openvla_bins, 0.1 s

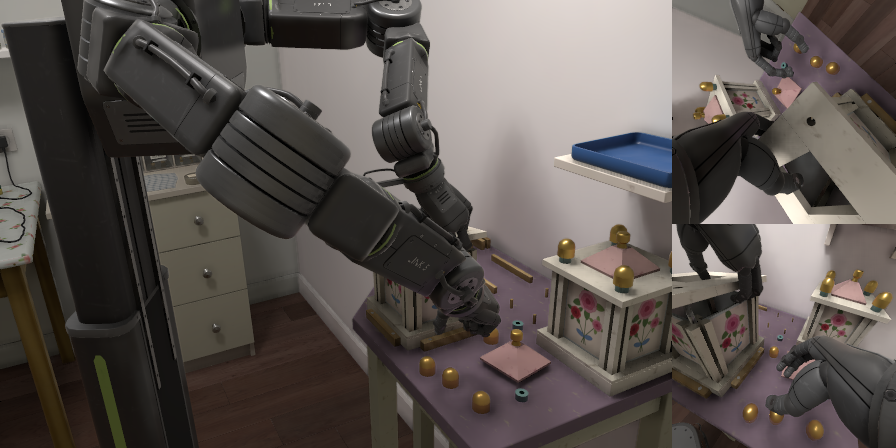R 170 145 846, -21 66 72, 90 -16 40, 33, tips 12 17 105, 20 62 105, 5 62 105, -8 34 56, -17 33 50. L 172 25 958, 13 50 85, -65 -61 45, 37, tips 13 -14 104, 20 -60 104, 5 -66 105, -9 -34 56, -18 -33 50. Base. Camera 555, -6 -93 -37

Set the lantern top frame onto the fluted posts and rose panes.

128 128 128 128 128 128 104 128 128 128 128 128 128 128 128 128 128 128 128 128 128 128 127 128 128 128 127 127 133 128 128 128 128 128 128 128 128 128 128 128 128 128 128 128 128 128 128
